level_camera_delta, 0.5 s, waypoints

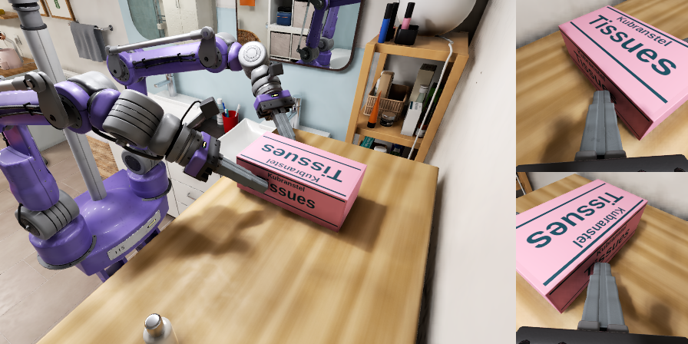R 5 337 402, 82 57 2, 3 0 -100, 0. L 79 338 527, 36 58 -73, -90 0 -44, 0. Camera 1626, 0 61 80, 100 0 0

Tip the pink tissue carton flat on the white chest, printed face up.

R500503502500499500500 L497503499500500500500
